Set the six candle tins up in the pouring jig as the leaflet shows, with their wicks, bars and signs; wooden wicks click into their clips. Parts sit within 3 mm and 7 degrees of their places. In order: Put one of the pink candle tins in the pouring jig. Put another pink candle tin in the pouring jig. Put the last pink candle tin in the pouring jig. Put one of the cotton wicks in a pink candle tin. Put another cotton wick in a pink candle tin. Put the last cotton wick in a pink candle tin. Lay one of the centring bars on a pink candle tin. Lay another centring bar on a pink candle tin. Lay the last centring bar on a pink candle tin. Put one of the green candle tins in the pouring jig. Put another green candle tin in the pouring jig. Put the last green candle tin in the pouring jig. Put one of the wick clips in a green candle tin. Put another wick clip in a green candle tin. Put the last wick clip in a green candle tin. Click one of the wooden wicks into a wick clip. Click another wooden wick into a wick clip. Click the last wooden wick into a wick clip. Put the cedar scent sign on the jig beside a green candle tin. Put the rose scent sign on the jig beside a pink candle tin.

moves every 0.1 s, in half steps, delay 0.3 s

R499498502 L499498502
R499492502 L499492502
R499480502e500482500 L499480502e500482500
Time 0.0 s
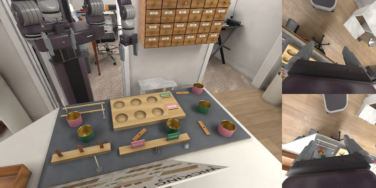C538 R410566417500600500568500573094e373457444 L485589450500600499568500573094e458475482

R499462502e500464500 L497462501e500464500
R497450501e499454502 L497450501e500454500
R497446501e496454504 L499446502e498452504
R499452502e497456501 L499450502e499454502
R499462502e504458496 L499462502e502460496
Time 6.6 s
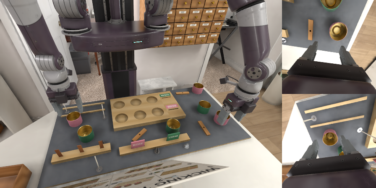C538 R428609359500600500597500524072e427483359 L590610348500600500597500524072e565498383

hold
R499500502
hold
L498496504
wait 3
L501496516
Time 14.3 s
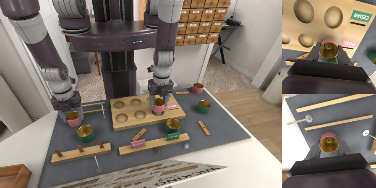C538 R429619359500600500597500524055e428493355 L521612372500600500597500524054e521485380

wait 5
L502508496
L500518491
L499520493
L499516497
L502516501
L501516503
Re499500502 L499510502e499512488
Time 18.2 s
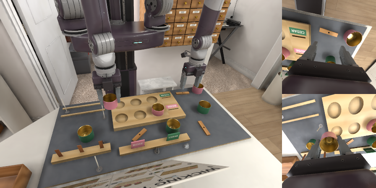C538 R472597361499600500597501524055e462472374 L567608406499600499597501524072e562481411

R512524504 L527500523501500498500
R502508501
hold
hold
hold
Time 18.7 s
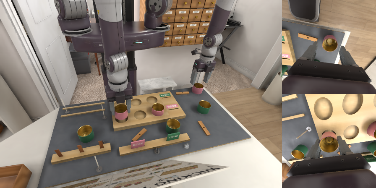C538 R480610361500600500597500524055e471485371 L583610418500600499597500524072e575483422

hold
hold
L498496499
hold
hold
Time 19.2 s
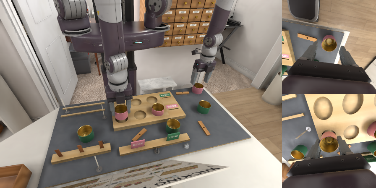C538 R480611361500600500597500524055e471485371 L583610418500600500597500524072e574483422

hold
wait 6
L496498503
hold
hold
L497498501
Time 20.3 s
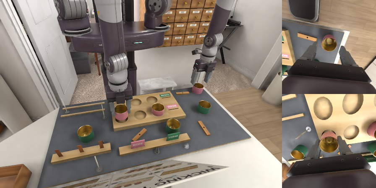C538 R480611361500600500597500524055e471485371 L583610417500600500597500524072e574483421

hold
R497500501 L497500501
R496510503 L500512500
R496520504 L503524499
R496522503 L502534501
R499518502 L499536502500500500500
R499516502 L497530501
R496516503 L497522501
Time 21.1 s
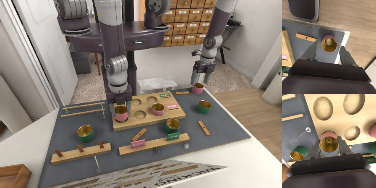C538 R480613362500600500597500524055e472487370 L583612417500600500597500524072e575486421

R496510503
R497504501 L499500502
hold
L499498502500500500460
L497498501500500500460
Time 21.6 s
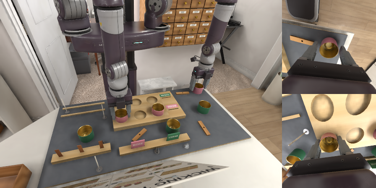C538 R480617362500600500597500524055e473491369 L583620417500600500597500524072e575493421

L497498501500500500460
L497500501500500500490
L497498501500500500490
L497498501500500500490
hold
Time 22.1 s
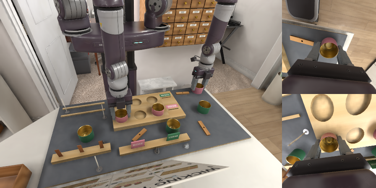C538 R480618362500600500597500524055e473491369 L584620417500600500597500524054e576493421

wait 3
R497498501500500500510
R497498501500500500509
hold
L496498503
hold
hold
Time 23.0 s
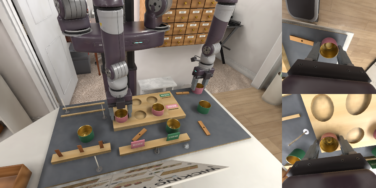C538 R480617362500600500597500524064e473491369 L584620417500600500597500524054e576493421

hold
R499480502 L494480499
R497460501 L486462493
R496446496 L469458482
R491446487500500500460 L445466472
R487458464 L422472458500500500500
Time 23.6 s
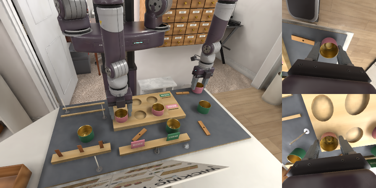C538 R480615362500600500597500524064e472490369 L583617417500600500597500524054e575492421

R482472442 L412474448
R477480421 L405476445
R474480410 L402478446
R472480405 L402478446
R471478402 L402478446
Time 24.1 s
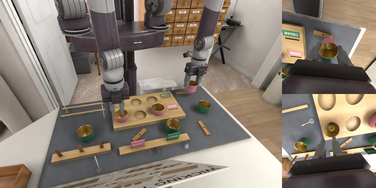C538 R478604353500600500597500524024e466481369 L567609406501600501597499524054e560483414

R470480404 L405478449
R470480404 L405480449
R471486407 L405484448
R475494413 L404490447500500500500e427488432
R481500432e489522481 L405496448e423496434
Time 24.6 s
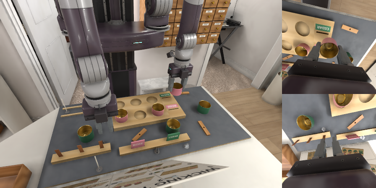C538 R471599327500600501597500524024e456482360 L542602391500600500597500524054e539477403

R485502454e488526483 L405502448
R494502477e493520492 L405508448
L409512449
R501496503 L422524454
L439538462
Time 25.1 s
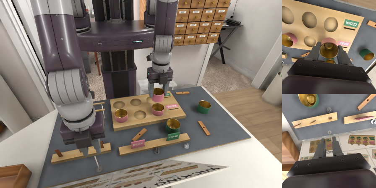C538 R466599309500600501597500524024e451489353 L517601375501600501597499524054e519474389

L457544474
L473540482
L488526494
hold
L499500502
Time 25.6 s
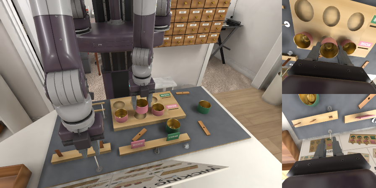C538 R466599308500600500597500524024e451490353 L501609366500600501597499524054e506483384

hold
hold
hold
L502498501
R501498503 L504498502
hold
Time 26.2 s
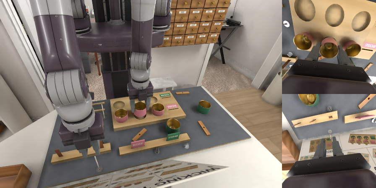C538 R466599308500600500597500524024e451490353 L500611365500600500597500524054e504486383

hold
hold
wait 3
R505518503 L499510502
R508536502 L499518502
R506542501 L499520502
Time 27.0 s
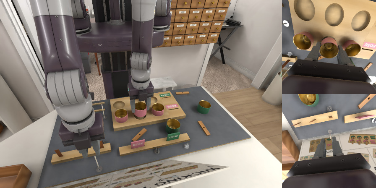C538 R466599308500600500597500524024e451490353 L500611365500600500597500524054e505486383

R503534499498500499500 L500516500
R501520503 L501516503
L500516504
L500510504
hold
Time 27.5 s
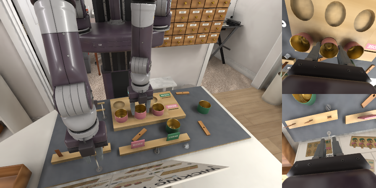C538 R467607308500600500597500524024e452497351 L500615364500600501597500524054e504490381

hold
R500498500500500500476
hold
hold
hold
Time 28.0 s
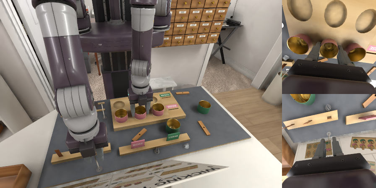C538 R467607308500600500597500524024e452497351 L500618365500600500597500524054e504492380

hold
hold
L500500500500500500510
hold
L501500503
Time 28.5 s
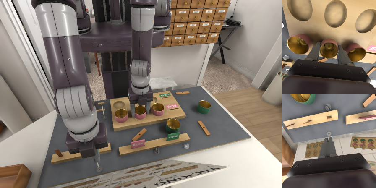C538 R467607308500600500597500524002e452497351 L500618365500600500597500524054e504492380

hold
hold
hold
hold
R502478505 L500476500
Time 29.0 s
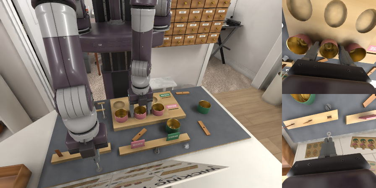C538 R467607308500600500597500524002e452497351 L500618365500600500597500524064e504492380

R507460513 L502454501
R518450531 L511442505498504499500
R531454554 L525444513500508500500
R543460574 L552452522500518500500
R552468587 L578462528500526500500
R556474593 L595468535500532500500
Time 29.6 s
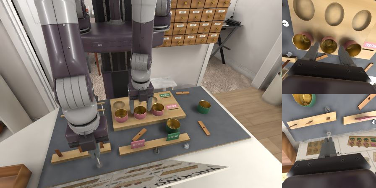C538 R469601311500600499597500524002e453491354 L501610365500600500597500523064e505485383

R558476594 L602470538503536499500
R557478596 L604468539501538498500
R555480595 L602468538501536498500
R556480598 L600468537501536498500
R556482598 L596468535501534498500
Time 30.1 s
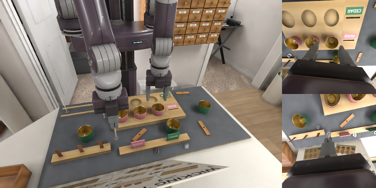C538 R481593332500600499597500524002e461478366 L520600372499600500600501499064e520475388

R551492593 L577474530501528498500
R549502585 L554482521501520498500
R537512564 L529490510
R523520543
R509516522
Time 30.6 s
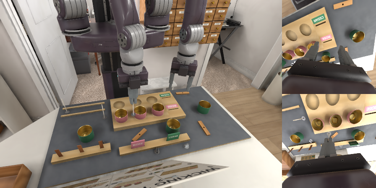C538 R494589354500600499597501524002e471471380 L543593380500600499596500472064e539467397

hold
L497498501500500500500
hold
R499498502 L498498504
hold
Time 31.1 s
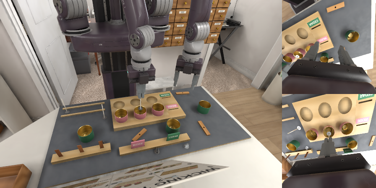C538 R501592366500600500597500524002e476472385 L549592382500600500594500466064e541467398

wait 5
R496498503
hold
hold
R497498501
hold
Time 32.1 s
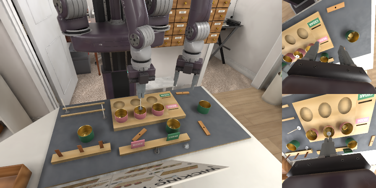C538 R501592367500600500597500524002e476472385 L549592382500600500594500466064e541467398

R497500501
R496512503
R496524503
R496534503
R496538503
R496534503
R496528503
R499522502
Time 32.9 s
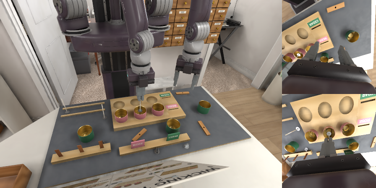C538 R500597367500600500597500524002e478476383 L549591382500600500594500466064e541467398

R499516502
R496508503
hold
hold
R497500501500500500515
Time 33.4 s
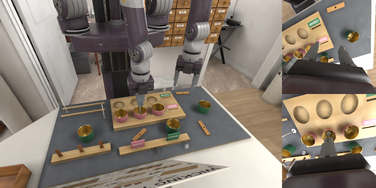C538 R501604367500600500597500524002e480482382 L549591382500600500594500466064e541467399

hold
hold
hold
hold
hold
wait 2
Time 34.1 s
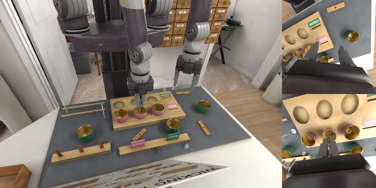C538 R500605367500600500597500524017e480482381 L549592382500600500594500466064e541467398

R499476502
R496456503
R486450502
R471458503
R446470504
R421484505500498500500 L494498499500500500460
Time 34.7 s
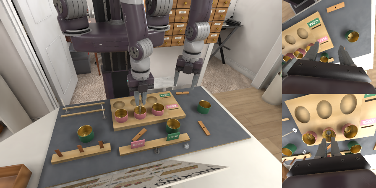C538 R500600367500600500597500524017e479478383 L549592382500600500594500466064e541467398

R403492505 L477500497
R394494507500498500500 L454500494
R388496508 L425500489
R386496507501498503500 L404502485
R387496506501496503500 L393502481
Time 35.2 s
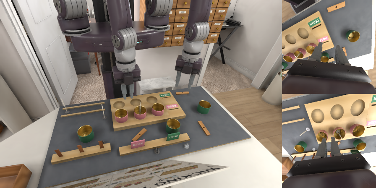C538 R488594367501600499597499525017e469470382 L548592381500600500594500466043e540467398

R387496506 L388502481
R391496507500498500500 L389502480
R392494506500498500500 L389504480
R390492505 L387504481
R388492504501498503500 L386502482500500500500
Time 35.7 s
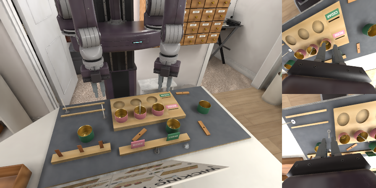C538 R459593368500600499596500527017e452466375 L526592377500600500594500466024e522467393

R390492505 L388502481
R391492503500496504500 L389504480
R394492502 L391510481
R400490503 L390516482
R419492504501498503500 L395518482
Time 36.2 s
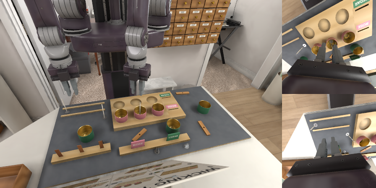C538 R431593370502600500596498529017e427466375 L497594372502600500594499466024e501470392

R443494502 L400516481
R469494500 L421512487
Re505500521 L444508492
Re512502517 L472504497
Re509502513 L491500500
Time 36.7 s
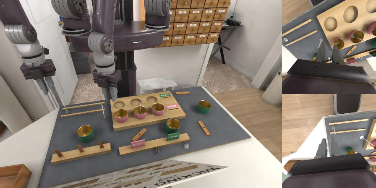C538 R406592371502600500595498531017e408465377 L466598366502600501594499466024e484479392

Re507504513
Re505504512
Re505502512
Re505502512
Re508502511 L503498504
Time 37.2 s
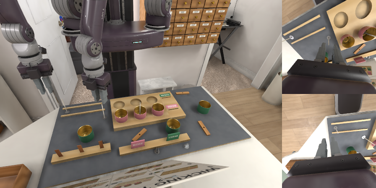C538 R405591370500600500595500532017e408465378 L459599365500600500594500466024e480482393

R505500503
Re510504512
Re507502513 L504498502
Re507502513
Re507502513
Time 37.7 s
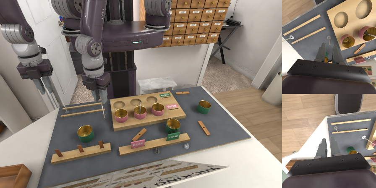C538 R405592370500600500595500531017e408465378 L459599365500600500594500466024e480481393

hold
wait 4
L501518503
L498536504
L498542504
L499534502
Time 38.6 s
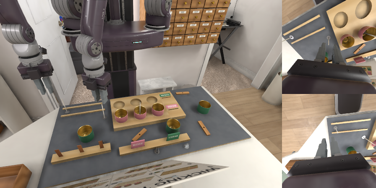C538 R405592370500600500595500532017e408465378 L459599365500600500594500466024e480481392

L502518501
hold
L503498504
L501500503497500501476
hold
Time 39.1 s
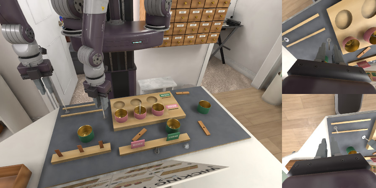C538 R405592370500600500595500532017e408465378 L458608365500600501594500466024e478488390

L501498503500500500500
hold
hold
hold
R510506507500500500507 L504478502
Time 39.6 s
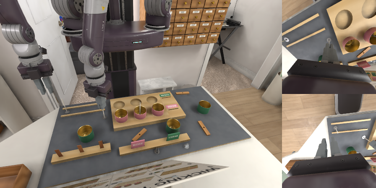C538 R405592370500600500595500532017e408465378 L458608365500600500594500466002e478488390

R520514513 L510456503
R531522518 L525434504
R537526521 L542422506
R533524519 L559422508
R524518514 L571430509
R513510509 L585442509
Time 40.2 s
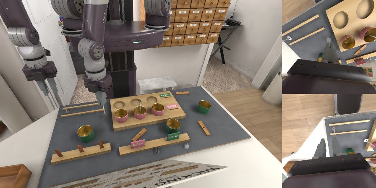C538 R408595372500600500595499531024e411468380 L460600365500600500594500466002e481481392

R504502504 L594452510
R501498503 L598458510
L600462510
L602472511
L602486511
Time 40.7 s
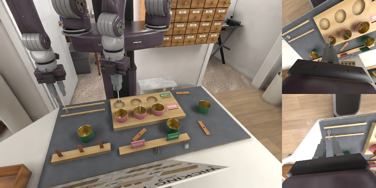C538 R413599375500600500595500531024e415473383 L477584366499600499594500466002e496465398

L593510511
L585532509
L577550508
L571558507
L554554505
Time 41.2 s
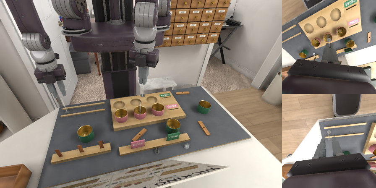C538 R413599375501600500595499531024e415473382 L505578369499600500594501466002e511459400

L536542505
L518522505
L506508505
hold
hold
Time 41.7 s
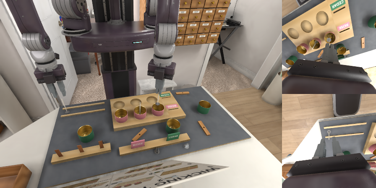C538 R413599375500600500595500532024e415472383 L520591370500600500594500466002e520468392

hold
hold
hold
R502518501 L500516500
R503536499 L500536500
R503540499 L500546500
